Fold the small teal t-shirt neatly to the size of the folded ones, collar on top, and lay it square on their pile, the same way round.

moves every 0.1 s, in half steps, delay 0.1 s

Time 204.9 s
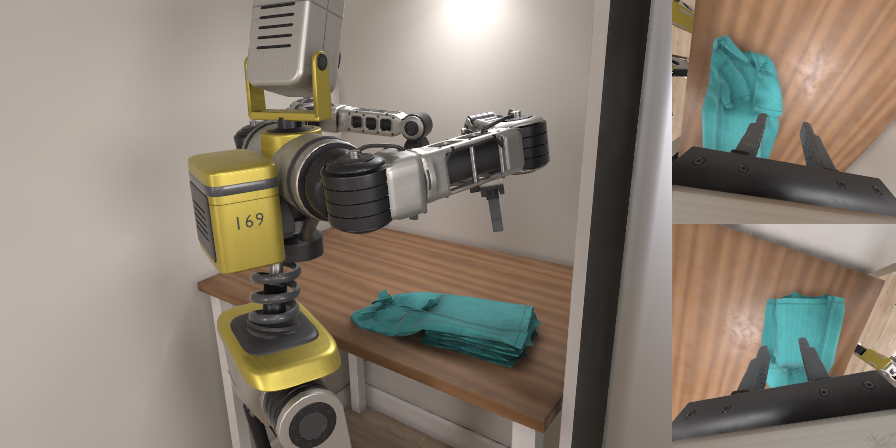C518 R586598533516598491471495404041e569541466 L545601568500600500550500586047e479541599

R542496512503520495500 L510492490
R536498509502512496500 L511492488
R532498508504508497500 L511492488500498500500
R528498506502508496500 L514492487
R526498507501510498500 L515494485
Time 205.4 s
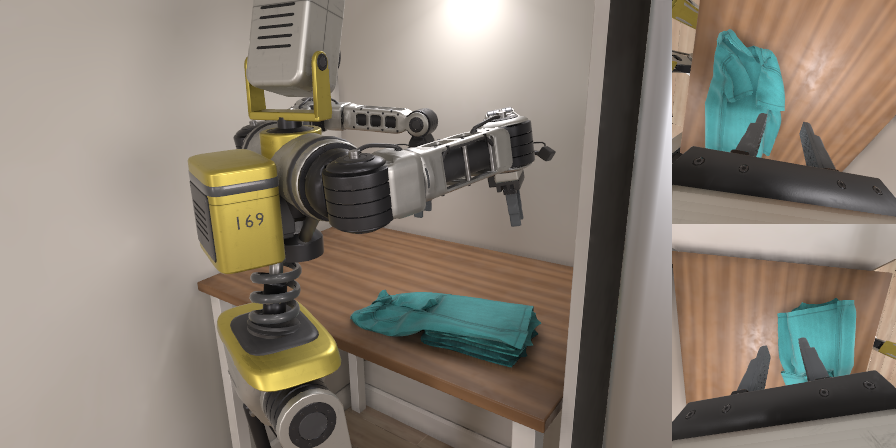C518 R596597535517598490459498409041e565542472 L548599565500600500549500587047e483540598

R524498506501510498500 L515494485
R519498503502508496500 L515494485500498500500
R513500501502508496500 L515494485
R507500499 L509496489
hold
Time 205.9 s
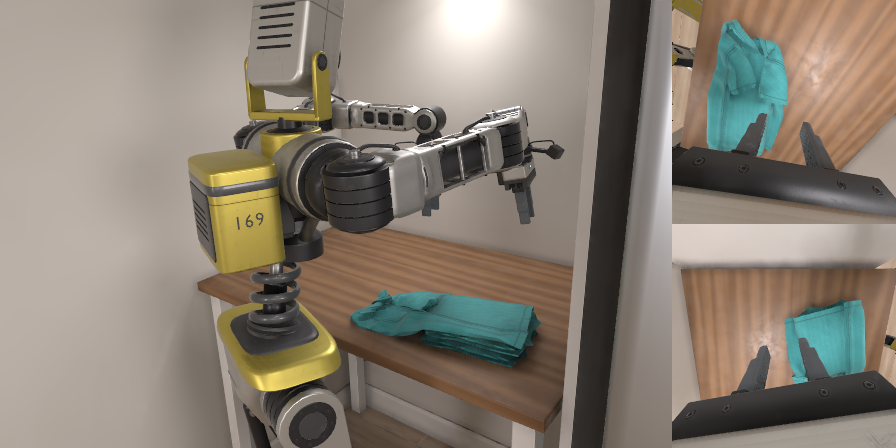C518 R600597536518598490452500412041e563542475 L551597561500600500548500588047e488539596

hold
R500500500
R500508500e499508502 L500506500e500500500
R500520500e499522502 L500520500e500512500
R500534500e500534500 L500534500e500532500
R500544500e500542500 L500544500e500544500
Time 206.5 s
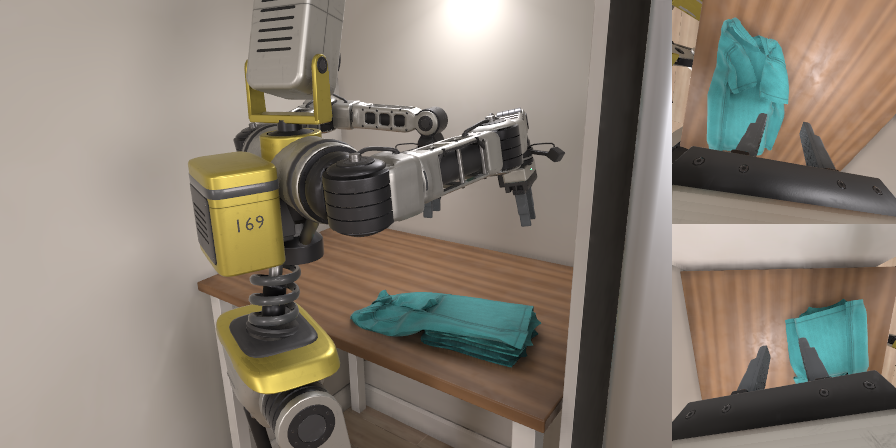C518 R600601536518598490452500412041e563547475 L551601561500600500548500588047e488542596

R500552500e500550500 L500552500e500550500
R500554500e500552500 L500554500e502550501
R500544500e500542500 L500546500e500542500
R500540500e500540500 L500542500e500540500
R500540500e500542500 L500540500e500542500
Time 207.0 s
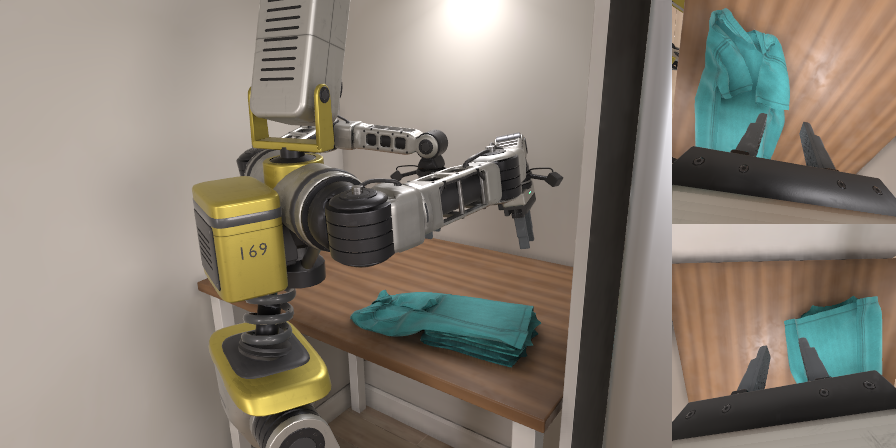C518 R600613536518598490452500412041e563559475 L551613561500600500548500588047e488555596

R500544500e500544500 L500544500e500544500
R501544498e500544500 L500544500e500544500
R500544500e499544502 L500542500e500544500
R500544500e499544502 L500542500e500544500
R500542500e499544502 L500544500e500544500
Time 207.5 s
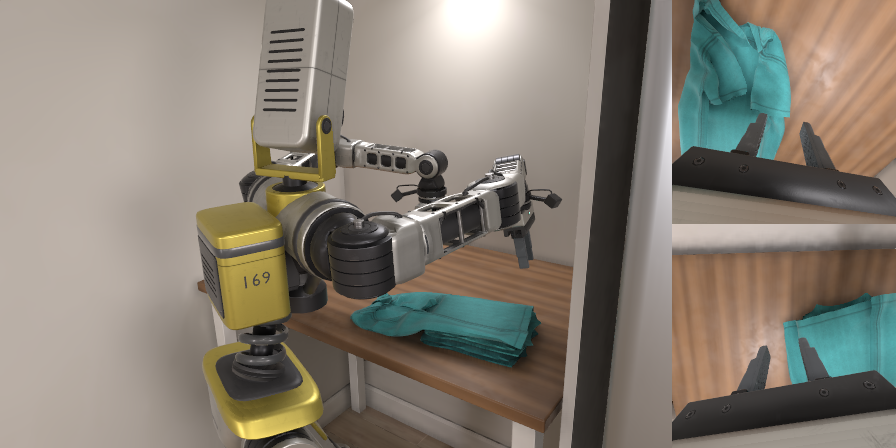C518 R600626536518598490452500412041e563571475 L551626561500600500548500588047e488567596

R500536500e500542500 L500538500e500542500
R500524500e500530500 L500524500e500532500
R500512500 L500510500
hold
hold
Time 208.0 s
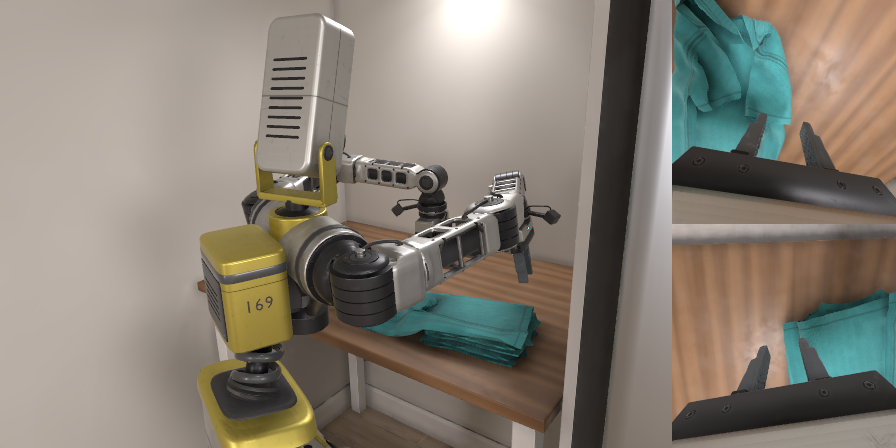C518 R600632536518598490452500412041e563577475 L551632561500600500548500588047e488573596

R500502500
hold
R500502500500500500497 L500502500
R499512502501500503500 L503512499499500502500
R496524503503500504500 L506526501496500503500
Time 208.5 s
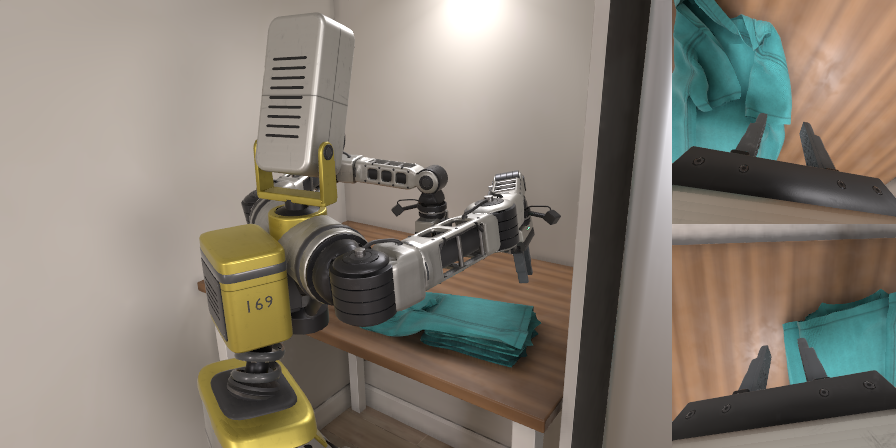C518 R600632536518598490452500412038e563578475 L551632561500600500548500588047e488574596

R495530504503500504500 L509532500
R497530505503500504500 L507532499497500501497
R495530504504500505500 L505530498497500501500
R496528503504500505497 L506528501496500503500
R499526502504500505500 L504528500
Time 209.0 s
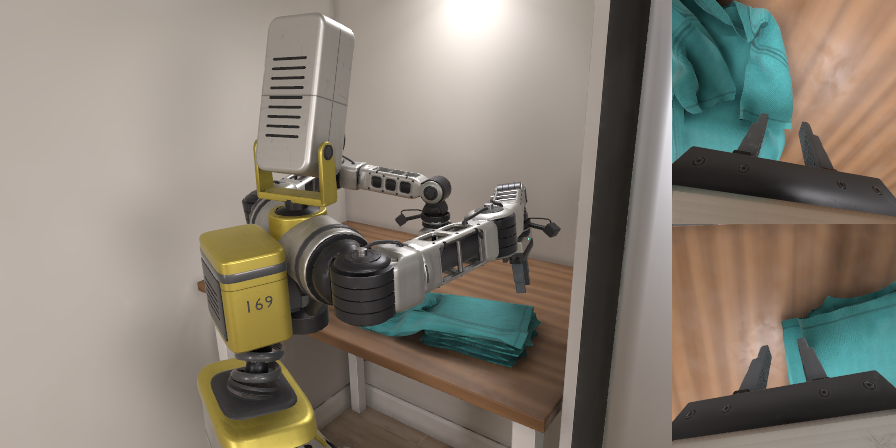C518 R599640537514599493452501412038e563582475 L553640561498600497548504588044e490578595

R498526504503500504500 L504526500497500501497
R499526502503500504500 L503526499496500503500
R497526501503500504500 L501524498496500503500
R498524499503500504500 L500522500
R499522502503500504500 L500520500
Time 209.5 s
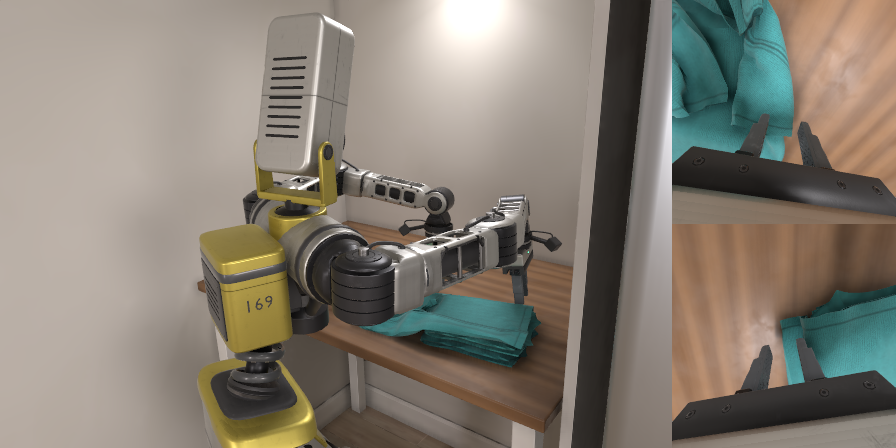C518 R599647538510599496452501412035e563586475 L554647561496600494548507588041e491581595

R500520500 L500520500
R498520499 L500520500
R499520497502500501500 L500518500
R499520497 L500518500
R499518497501500503500 L500518500
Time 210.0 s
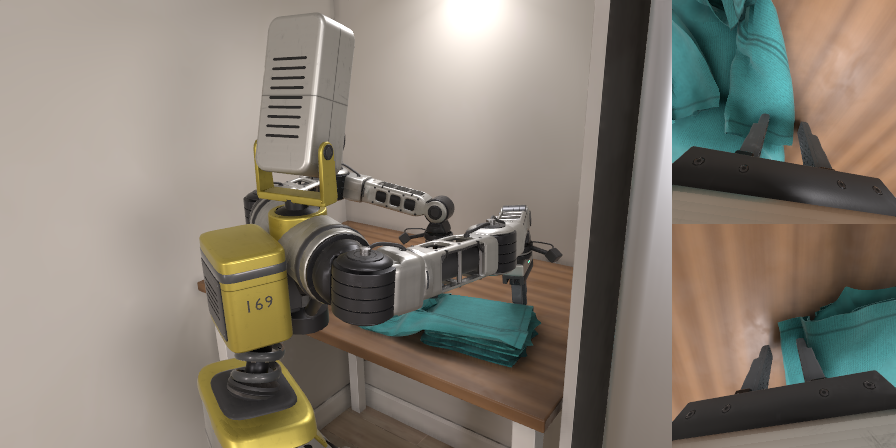C518 R599653537508600497452502412035e563589474 L554653561496600494548507588041e492584594

R498516499 L500516500e500500500
R498510499 L500510500
hold
hold
hold
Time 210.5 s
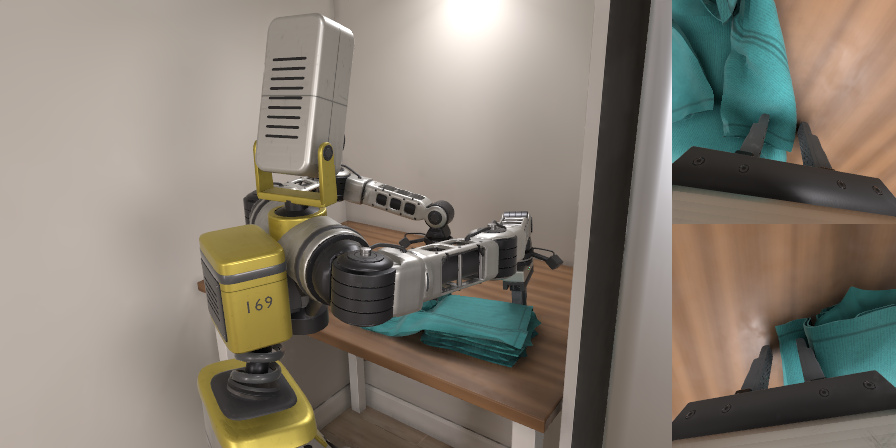C518 R598655537507600497452501412035e563590474 L554655561496600494548507588041e492584594

R499504497502500501495 L498504499500500500495
R498504495502500501492 L497504496500500500491
R498504495 L497504494
R498504495500500500496 L497504494501500498495
R497504494 L497504494
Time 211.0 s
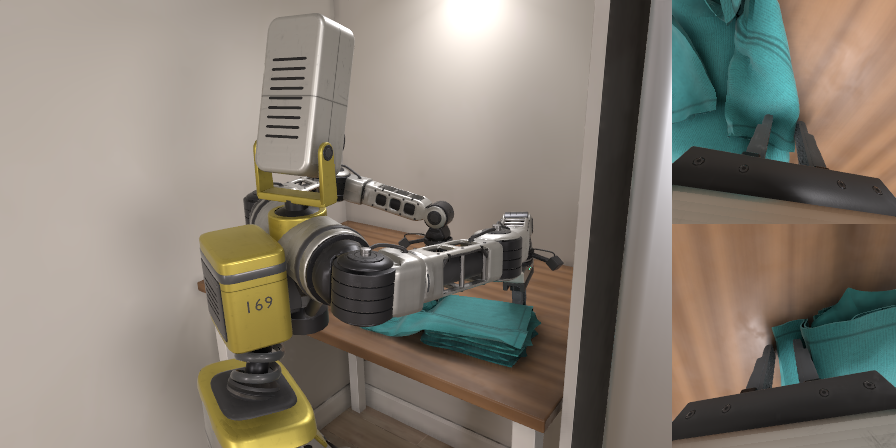C518 R598655536507600498452502412022e565590472 L553655560497600494548507588027e492584594

R498504495500500500496 L496506495502500501496
R498504495 L496506495
R497504496498500499496 L496506495500500500496
R497504496 L496506495
R497504496500500500496 L497506496500500500495
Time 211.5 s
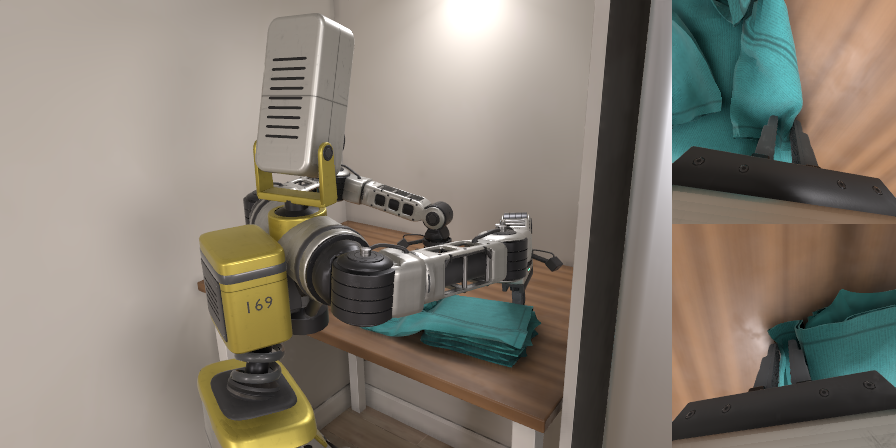C518 R597655535507600498452502412014e566590470 L553655559497600494548506588019e492584594

L496506495502500501500
R499504497499500502497 L497506496502500501496
R499504497 L497506496
R499504497500500500504 L496506498500500500497
hold
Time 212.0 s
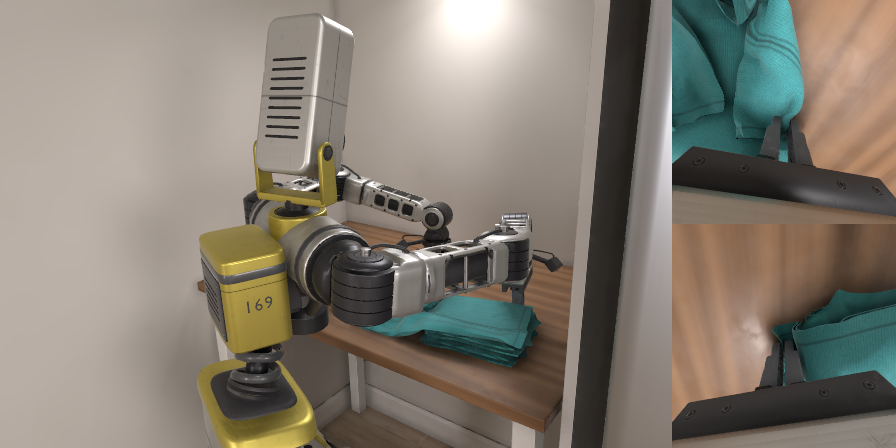C518 R597655534507600498452502412008e567590469 L552654558497600495548506588008e492584594

hold
R501504498500500500497
hold
R501504498500500500506
L498506499500500500505
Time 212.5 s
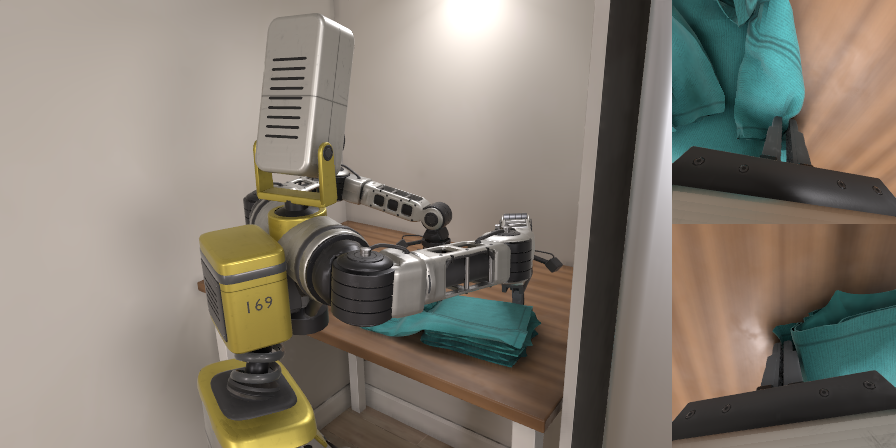C518 R597655534507600499452502412007e567590468 L552654558498600495548505588008e492584594

hold
L498506499502500501497
hold
L497506501499500502497
hold
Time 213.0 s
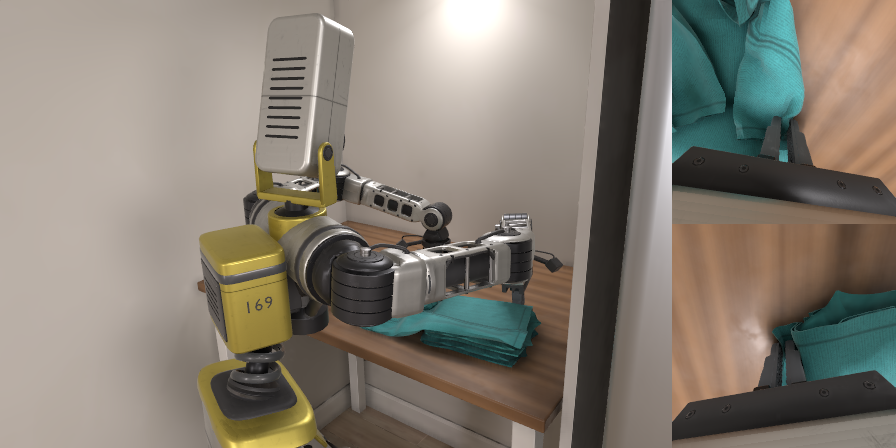C518 R597655534507600499452502412007e567590468 L552654557498600495548505588008e492584594

hold
R500500500 L500500500
hold
hold
L500502500500500500505
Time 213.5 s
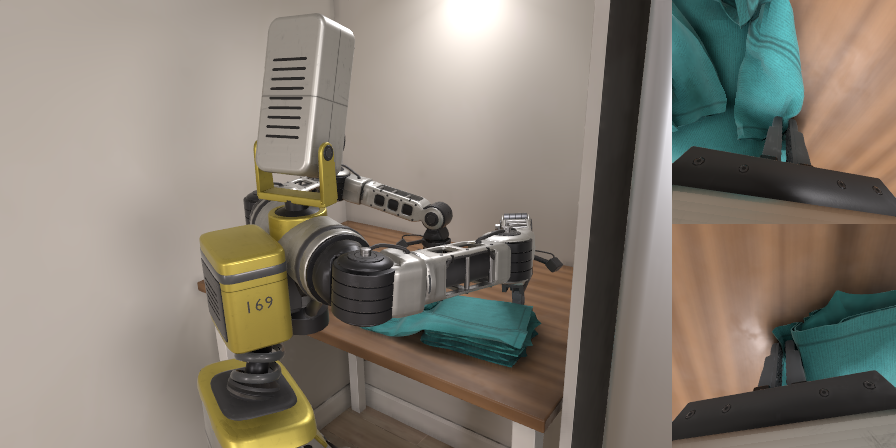C518 R597655534507600498452502412007e567590468 L552654557497600495548506588007e492584594

hold
R500502500500500500495 L500502500500500500495
L500502500500500500494
hold
hold
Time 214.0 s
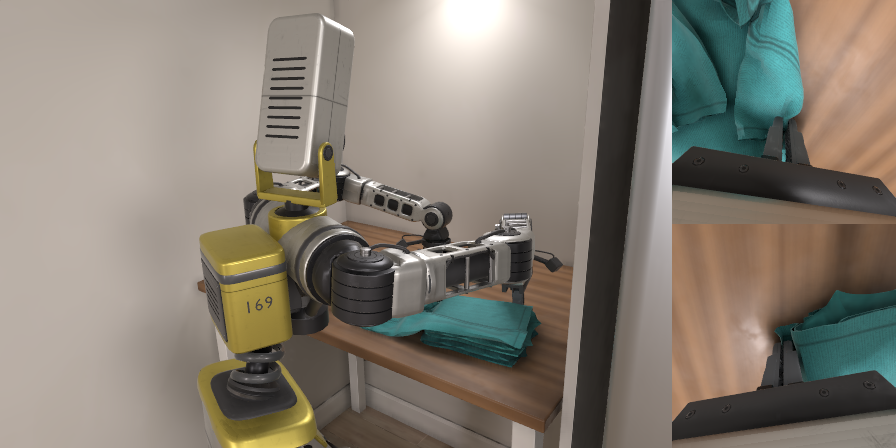C518 R597655534507600498452502412002e567590468 L552654557497600495548506588006e492584594

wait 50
R501496503 L501496503501500498500
R503492504 L500492504
R504486505499500497500 L500488504503500499500
R504484505 L501486503
R503484504 L502484501501502498500
R503484504498500499500 L501484503501502498500
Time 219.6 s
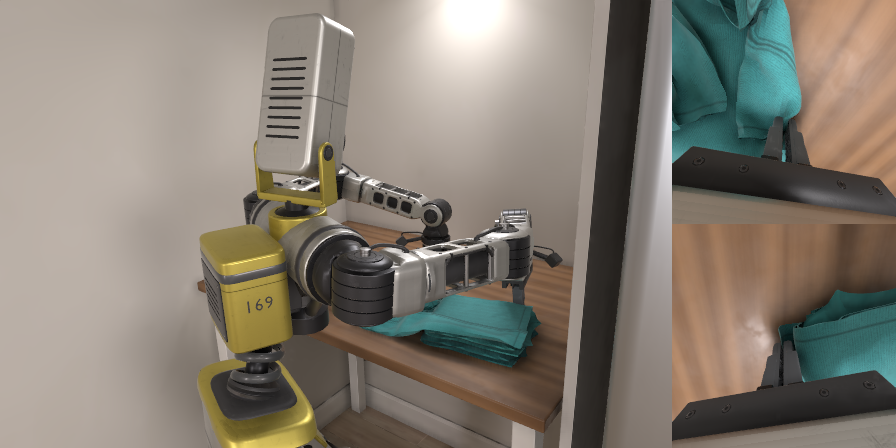C518 R597652535508600498452502412002e567588470 L552652558498600496548504588006e491582595

R504482502499500497500 L499484502503500499500
R504480502499500497500 L500484500
R504480502499500497500 L500482500503500499500
R501478503499500497500 L500480500
R501476503498500495500 L499480502501500498500
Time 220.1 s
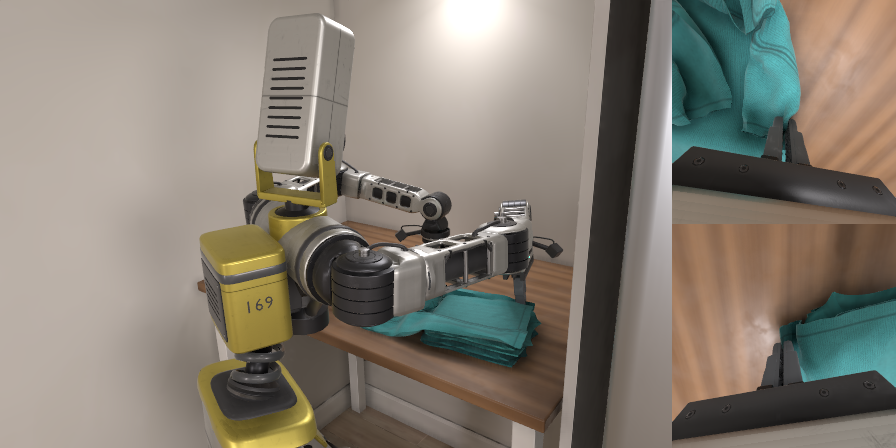C518 R598647536510599497452502412002e566585470 L552647559499600498548502588006e491580595

R504476502 L500480500501500498500
R502476501499500497500 L500482500503500499500
R502476501500500496500 L500484500503500499500
R501476498500500496500 L499484497504500497500
R498478495502500496500 L497486496504500497500
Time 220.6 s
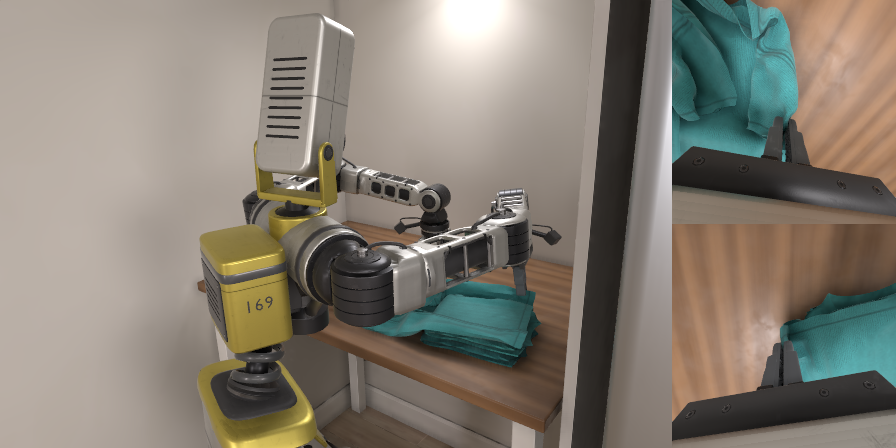C518 R598640536515599497453504412002e567581470 L552642558501600501548499588006e490578595

R498478492503500495500 L497488494504500497500
R497480489503498495500 L493488492504500497500
R494480485502498496500 L492488489504500497500
R493480484502500496500 L492490489504500497500
R497488489 L495494493503500499500
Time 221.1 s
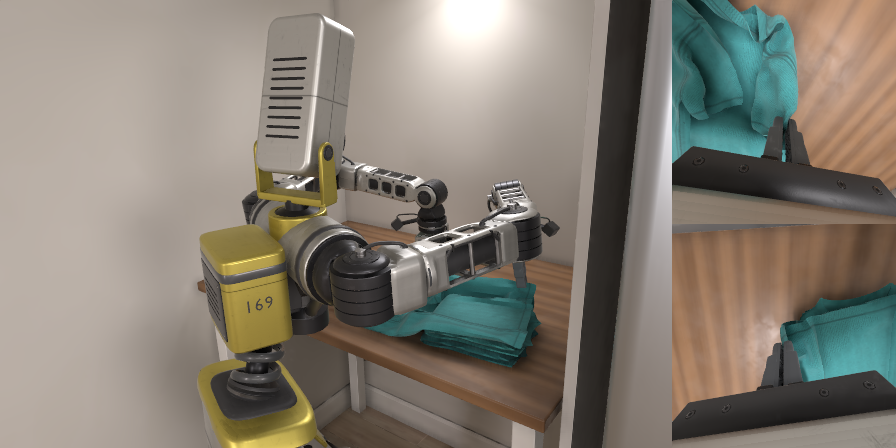C518 R597634533518598499454508412002e571577463 L551639556503600504548495588006e490576595

hold
hold
hold
hold
R497494496499500497500 L499500497
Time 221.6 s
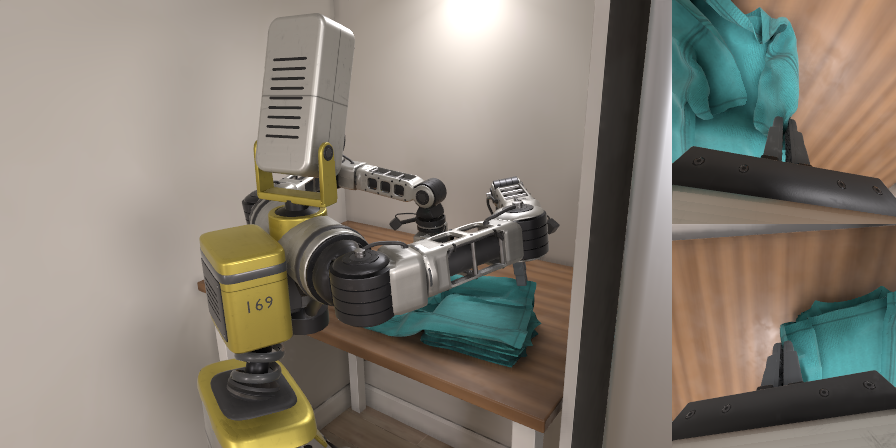C518 R597633532519598499453508412002e571577462 L550638556503600505548495588006e490576595

R496488491498500495500 L497502494503500499500
R495486488498500495500 L495502493504500497500
R494486490497500496500 L495502493504500497500
R494486490497500496500 L497502494503500499500
R494486490497500496500 L497502494503500499500
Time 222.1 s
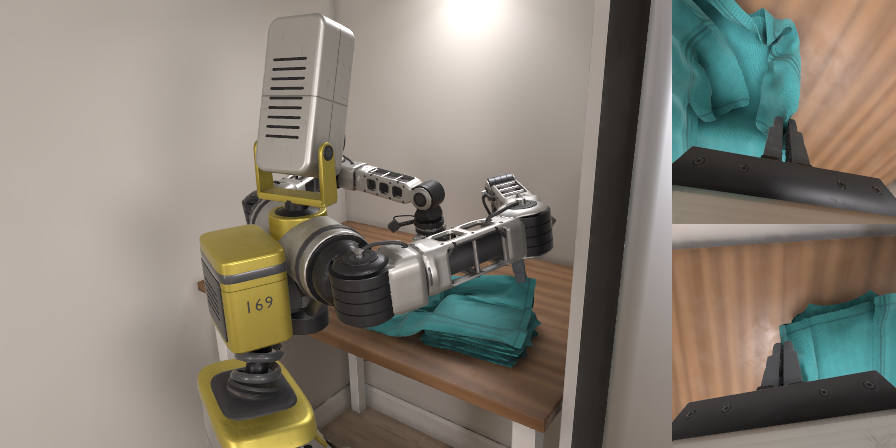C518 R596630530523597498454509412002e572574460 L549639554504600507548492587006e491576595

R495486488497500496500 L498502492504500497500e504492497
R496486491497500496500 L497502494
R498492495 L497502496
L498502499
hold
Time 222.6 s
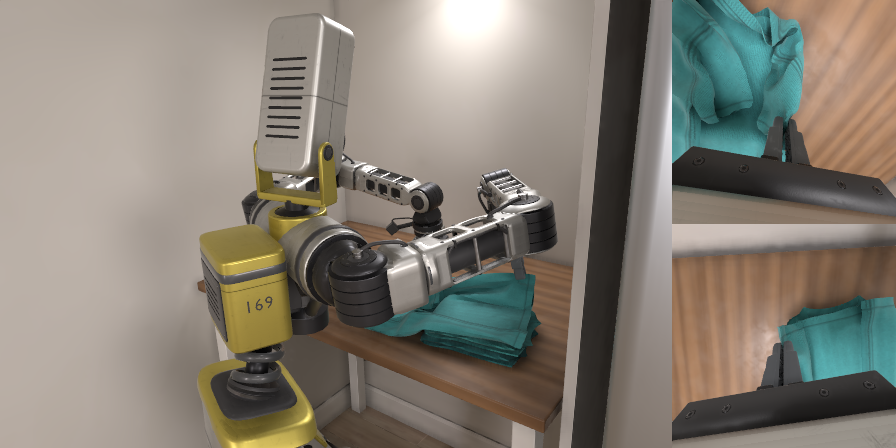C518 R595627528525597496454508412002e573572458 L549639553505599509548490587006e491575594

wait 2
R498500504 L499500502 B500500499
R497500505500498500500 L496500503 B500500496
R496500507 L494500506502498501500 B500500492
R497500510500498500500 L494500506 B500500489
R495500513500498500500 L492500507500496500500 B500500486
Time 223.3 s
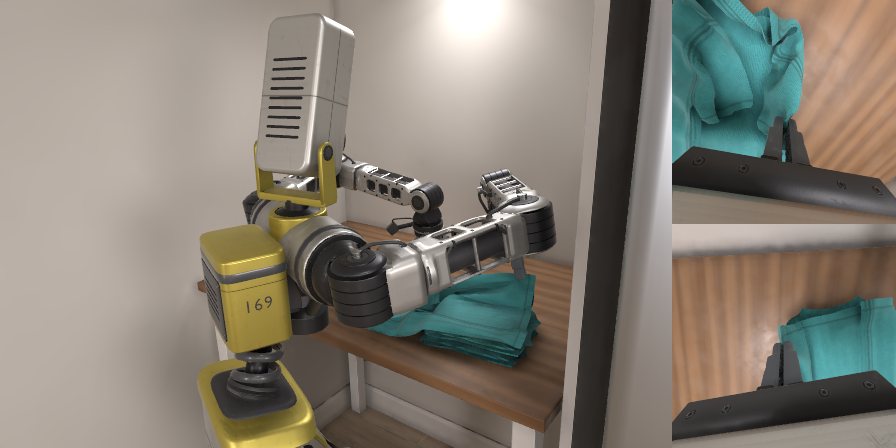C518 R595627527525597496454508412002e572573458 L549639552505599509548489587006e493575594

R492500518500496500500 L487500511500496500500 B500500483
R490500522500494500500 L485500515500494500500 B500500480
R488500525501494498500 L483500518500494500500 B500500479
R488500530501494498500 L482500520500494500500 B500500479
R486500533500492500500 L479500521500492500500 B500500479
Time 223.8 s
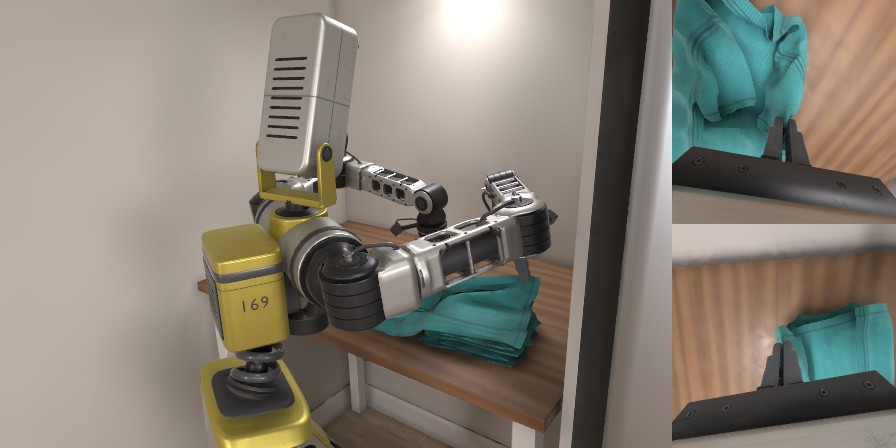C518 R596627524526597495451509413002e568573456 L551639550505599509551489586006e497575595

R485500535500492500500 L479500522500492500500 B500500479
R485500535500492500500 L479500522500492500500 B500500480
R487500536500492500500 L479500522500492500500 B500500481
R486500533500492500500 L479500521500492500500 B500500484
R488500530501492498500 L480500519500494500500 B500500487
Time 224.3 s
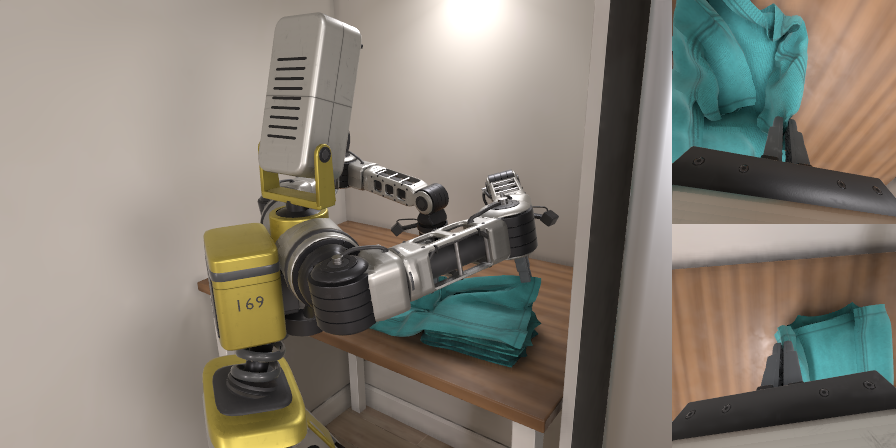C518 R596628524525597495452508413002e563574458 L551639550506599509550490586006e498576597

R490500526501494498500 L483500518500494500500 B500500490
R490500522500496500500 L487500516502494501500 B500500493
R492500518500496500500 L489500512502496501500
R494500515500496500500 L491500509500498500500
R496500511 L492500507500498500500
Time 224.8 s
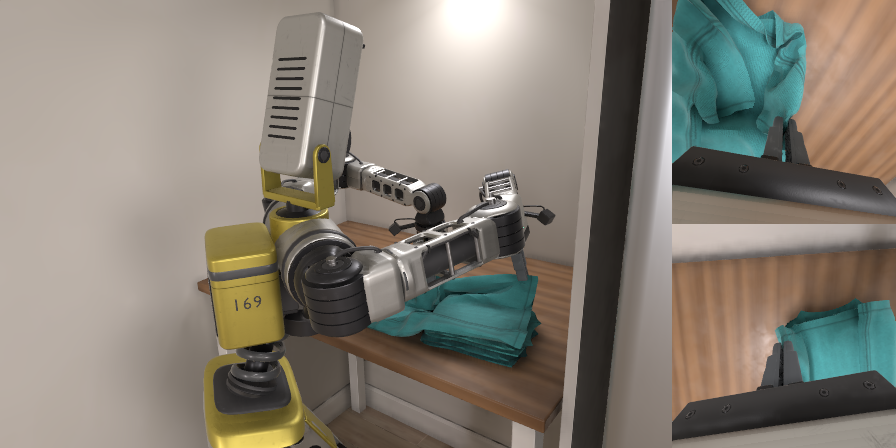C518 R595628527526597496454508412002e560574461 L549639552505599509548489587006e496576598

R495500509500498500500 L494500506500498500500
R498500504
hold
hold
R500500500 L500500500
R499500497501500498500 L498500499
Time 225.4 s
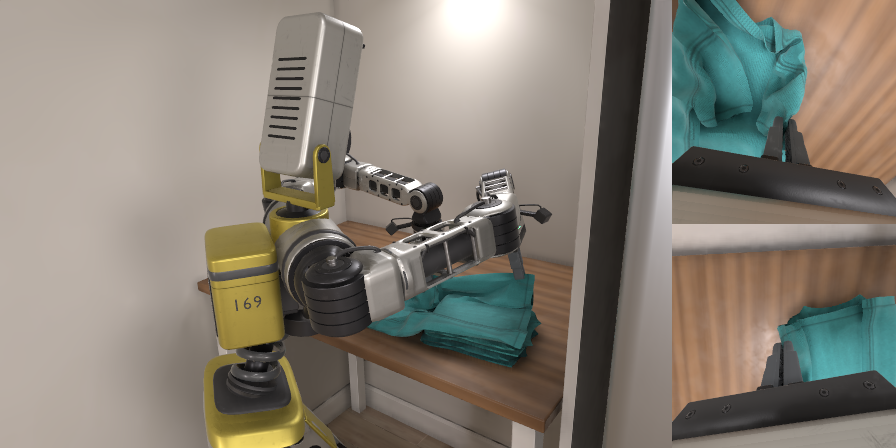C518 R595628528525597496455508411002e559574462 L548639553505599509548489587006e495577599

R495500488505498496500 L497502494504500497500
R494502481507498495500 L494504490507500495500
R493502480509498496500 L495504488507500495500
R492504482509498496500 L496506491506500497500
R492506482508498493500 L494506490506500497500
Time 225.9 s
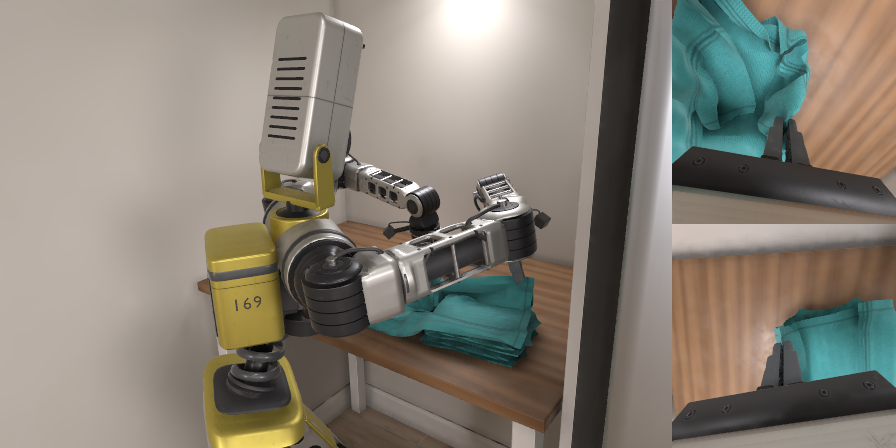C518 R593628524530595503457516411002e564573452 L547640551508599514547483587006e497577598

R494506483508498493500 L494506490508500498500
R493506484507498495500 L494506490508500498500
R494508483507498495500 L493506492506500497500
R493508484510498494500 L495506493506500497500
R494508485510498494500 L496508491506500497500
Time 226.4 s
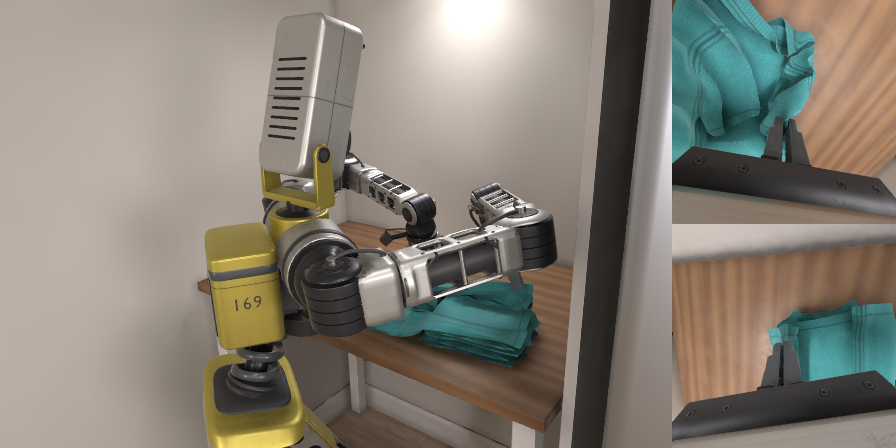C518 R591630519535593512460527412002e568573442 L546642548512597522546476585006e500577597

R494512485509496496500 L496508491507500495500
R494514485509496496500 L495508493507500495500
R494516485510498494500 L495508493506500497500
R493516487510498494500 L495510493506500497490
R493518487510496494500 L495510493508500498500
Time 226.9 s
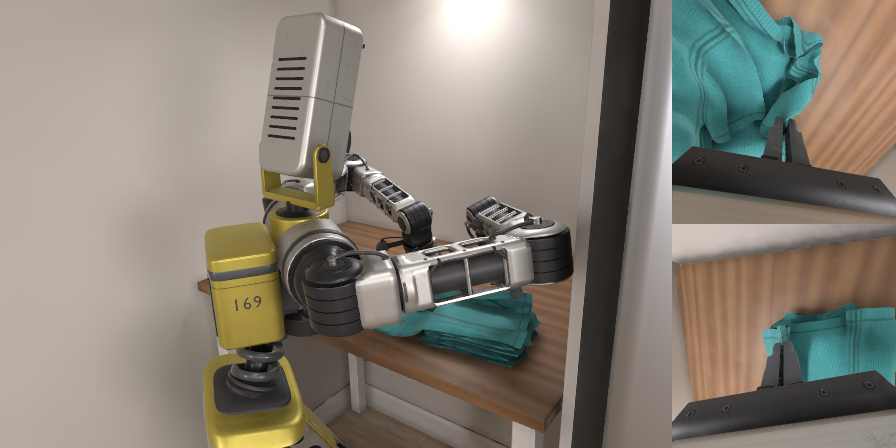C518 R589634516539589522464537414002e570575433 L544644546515595528545468583005e504578595

R496516491507498495500 L497508494506500497500
R498508495
R501502498500500500500
R500500500
L500500500
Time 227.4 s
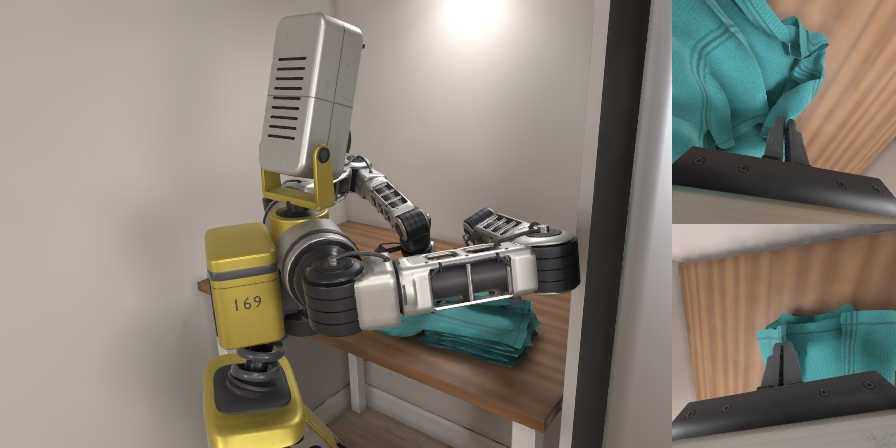C518 R589636515540588524465539415002e570577430 L544645545516594530545466583005e506578594

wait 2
R497502496503500499500 L498502499
R497506494 L497504496
R496508491501498498500 L496504495
R498508492501498498500 L496504495
R497508494503500499500 L496504495
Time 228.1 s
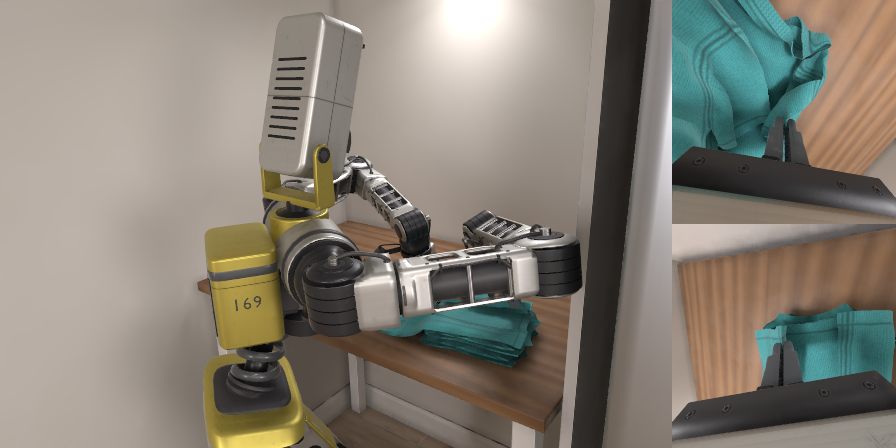C518 R588637513541588525466540415002e571578428 L544646544516594530545466583005e507579593

R495508493503500499500 L496504495
R496508491 L496504495502500501500
R498506492501500498500 L496504495
L497504496
hold
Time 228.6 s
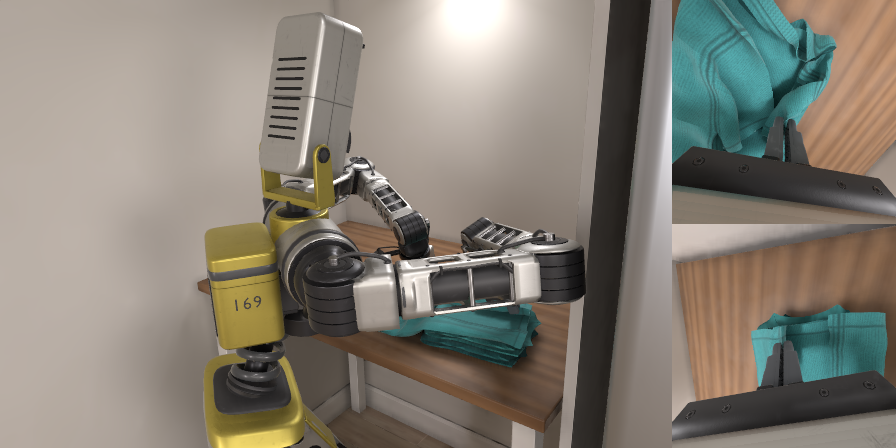C518 R587639511542587527467542416002e571579426 L543647543516594530545466583005e508579592

R500500500
hold
hold
R500502500495502504510 L500500500495500502510
R500502500488502509515 L500500500490500506514
R498502499485504510500 L500502500487500507500
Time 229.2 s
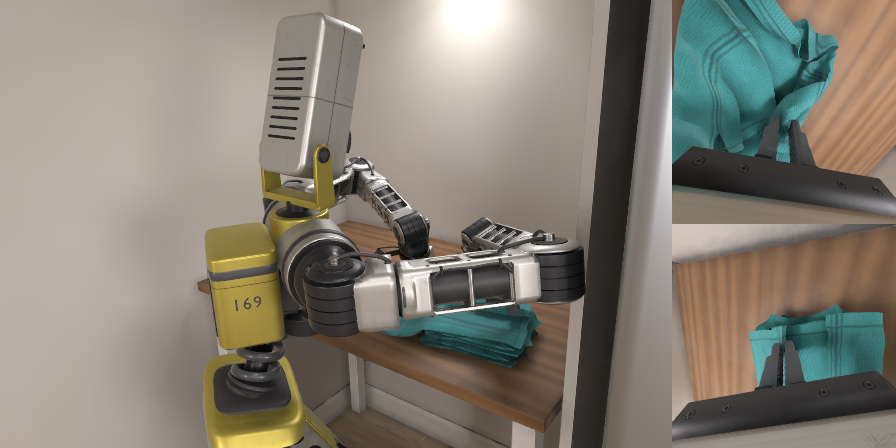C518 R587639511538590521464536414017e571578428 L542647543514596526546471584019e507580593

R496502498485504510500 L499502497487500507500
R497502496487504511500 L498500495490500506500
R497502494488504509500 L498500495491500504504
R496504491488504509500 L497502494491500504500
R496504491490504510504 L493502492490500506500
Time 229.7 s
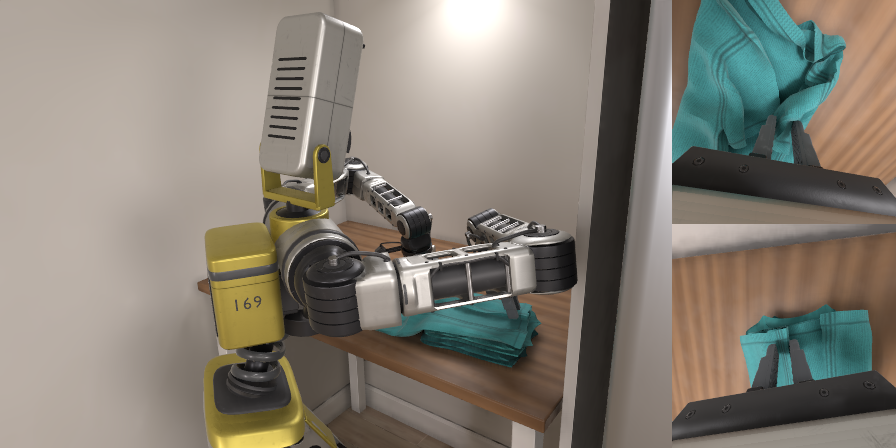C518 R586640510531595510458523412017e570577433 L542647542509598517547481586023e503580595

R496504491490504510500 L494502490490500506500
R494504490488502509500 L494502490491500504505
R491502491489502508500 L493502492491500504500
R494498490493502505500 L492502489493500505500
R496498491494502503500 L494500490493500505500
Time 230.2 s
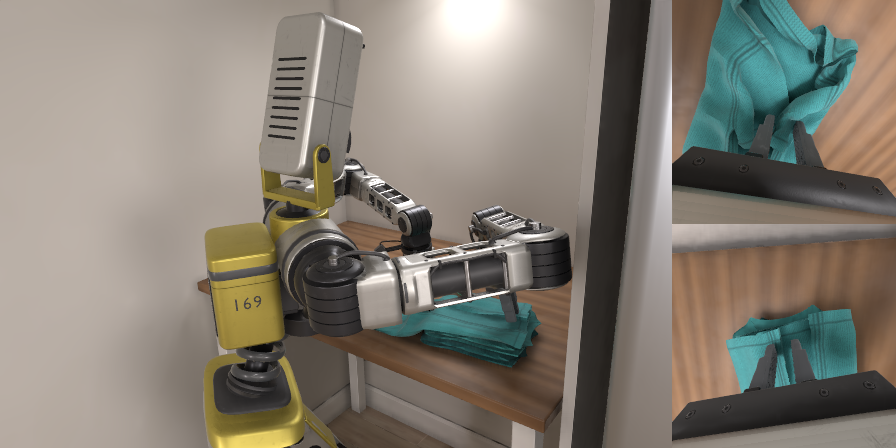C518 R584640507524597500455511412021e570577436 L540648539504600508547491588028e502581596

R497498489494502503500 L494500490
R495498493494502503500 L493498492496500503500
R497496494494502503500 L493498492496500503503
R497496496494500503500 L495496493496500503500
R497494501496498503503 L497494494496500503500
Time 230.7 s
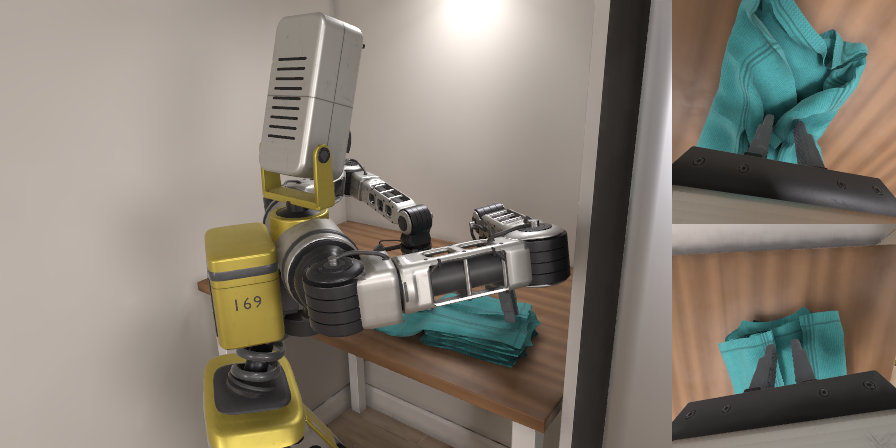C518 R584640505521598494453505412021e569576437 L538647537502600504548495588031e502581596

R499488502 L497492496497502501500
R499482502497498501505 L498488499497502501500
R496478503497496501500 L499480502497502501500e495482502
R495476504497496501500 L498474504e491482504
R495472504497498501500 L498470504499502502503
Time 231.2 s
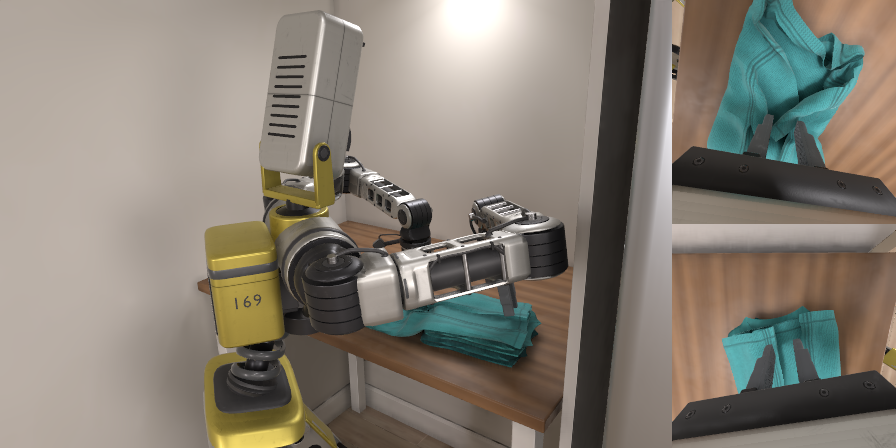C518 R583634506520598492456502410026e569574438 L538642537501600502549498587031e500578597

R495470504496498503503 L496464503
R494462506 L498456504497502501500
R492462507497498501500 L497454505497502501500
R492460507497498501500 L497450505
R493462508497498501500 L497452505499502502500
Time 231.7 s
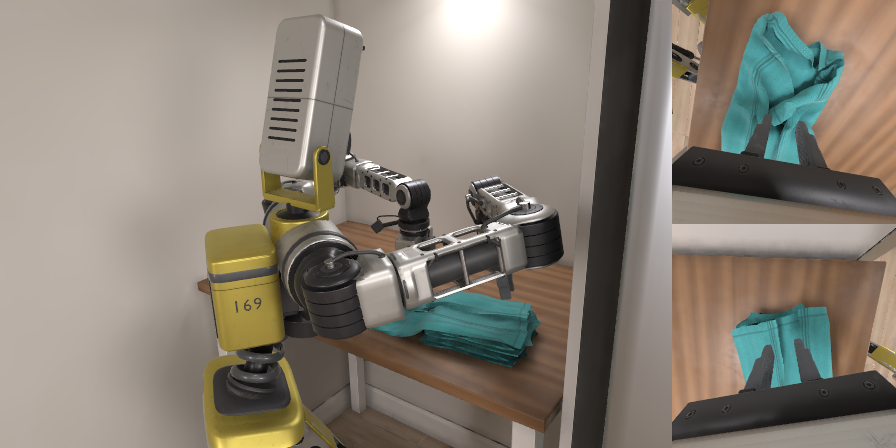C518 R581625508519598490457499410029e567569441 L537631538500600501550499586034e497574598

R495476504499498502500 L498468504
hold
hold
hold
R500500500e500492500 Le500494500
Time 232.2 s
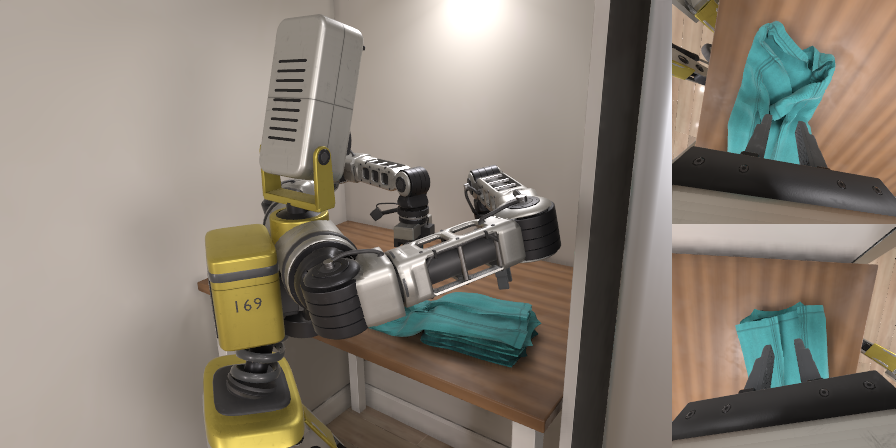C518 R580622508518598490458499409029e567568441 L537627538500600500551500586034e496573598

R500492500e500486500 L500494500e500488500
R500480500e500478500 L500480500e500478500
R500468500e500468500 L500468500e500468500
R500456500e499458502 L500456500e500458500
R500446500e499454502 L500446500e500454500
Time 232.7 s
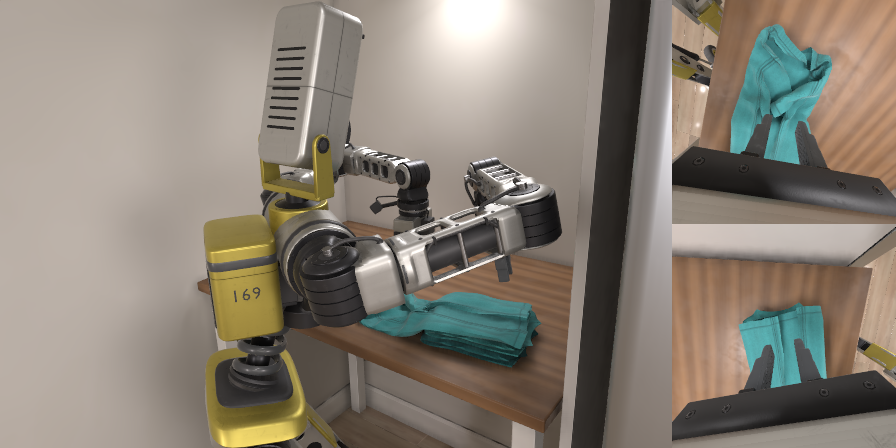C518 R580615508518598490458499409029e567561441 L537620538500600500551500586034e496566598

R500450500e499454502 L500450500e500456500
R500458500e500458500 L500458500e500458500
R500462500e500460500 L500462500e500460500
R500460500e500460500 L500460500e500460500
R500460500e500460500 L500460500e500460500
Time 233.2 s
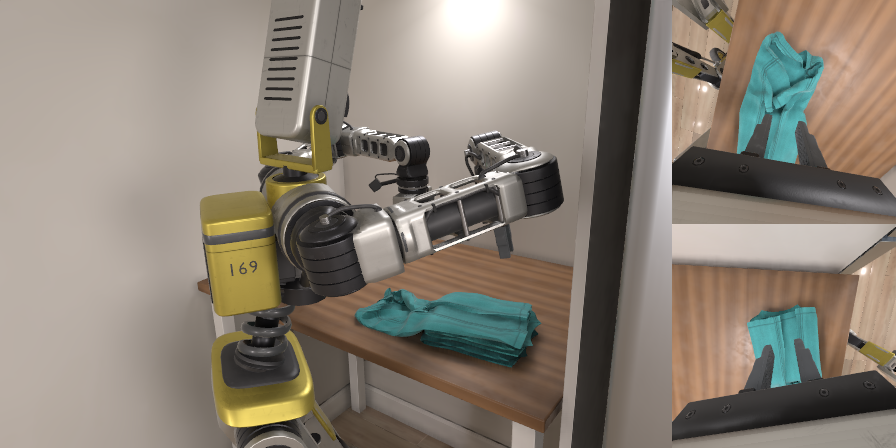C518 R580603508518598490458499409029e567549441 L537608538500600500551500586034e496554598

R500462500e500460500 L500462500e500460500
R500462500e500460500 L500462500e500460500
R500460500e500460500 L500460500e500460500
R500460500e500462500 L500460500e500460500
R500462500e500462500 L500462500e500462500
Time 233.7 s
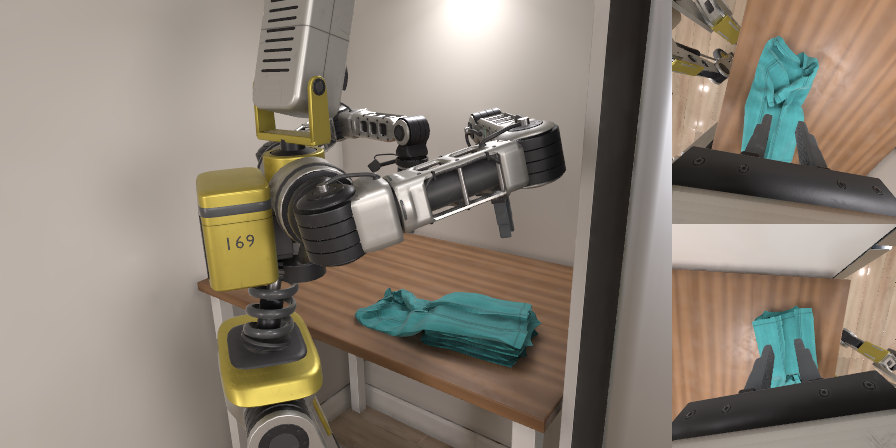C518 R580591508518598490458499409029e567538441 L537596538500600500551500586034e496543598

R500468500e502466501 L500468500e500466500
R500480500e502474501 L500480500e502472501
hold
hold
hold
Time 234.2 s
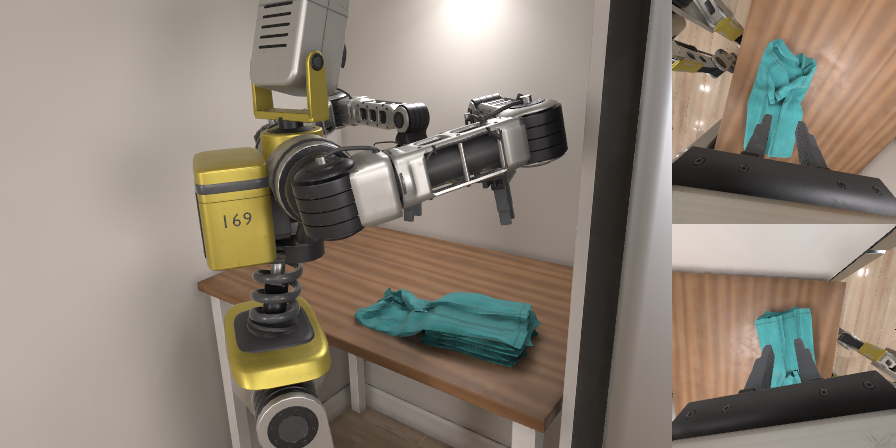C518 R580588508518598490458499409029e567533442 L537593538500600500551500586034e496538598

hold
hold
B500500503
B500500515
B500500533
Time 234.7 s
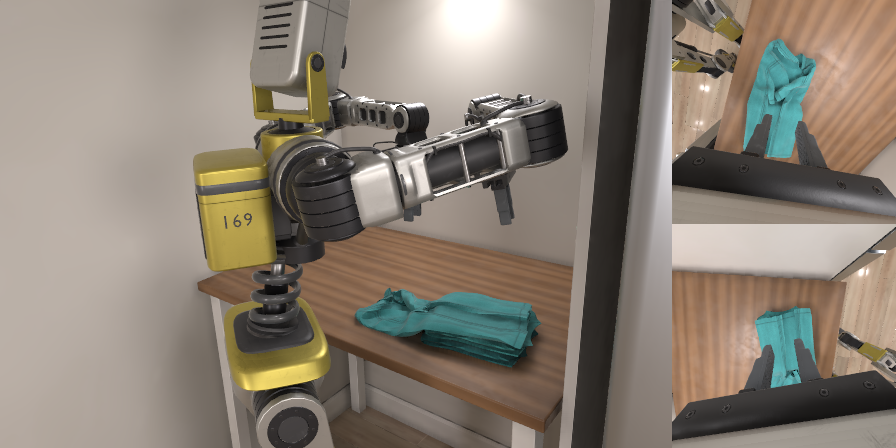C518 R580588510518598491460499409029e567533443 L536593539500600500550500587034e494538598

R498500504 B500500549
B500500557
L499500502 B500500556
B500500547
B500500530
